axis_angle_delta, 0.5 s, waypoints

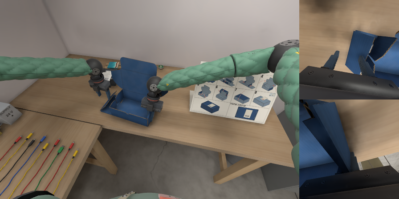R 551 17 25, -37 12 -92, -31 -95 0, 9. L 687 307 64, 0 0 -100, -31 -95 0, 60. Base. Head 2 48. Camera 140 5 655, 66 2 -75, 3 -100 0

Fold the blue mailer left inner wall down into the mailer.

right position: -0.5 0.1 -1.1; rotation: 0.31 0.95 0.09 3.9; gripper: 0.0
left position: 0.4 1.1 -0.4; rotation: 0.17 0.48 -0.86 0.1
base: 0.0 0.0 0.0
head: 0.1 -0.1
